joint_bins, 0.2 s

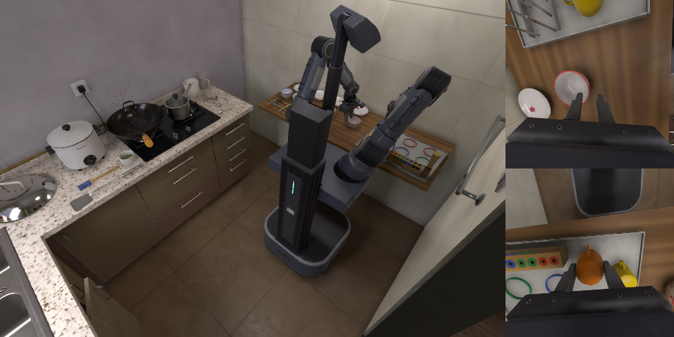R joints -12 24 -2 124 -30 40 37, 358 -167 811, 0 0 -100, 4 100 0, 49. L joints -36 33 -20 115 -19 28 106, 435 84 821, 21 -6 -98, -93 30 -22, 26. Torso joints 421. Base. Camera -914 -439 1782, 49 50 -72, 69 -73 -3

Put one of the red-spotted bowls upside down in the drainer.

127 135 125 129 124 120 133 100 131 140 127 127 129 117 129 60 128 128 128 128
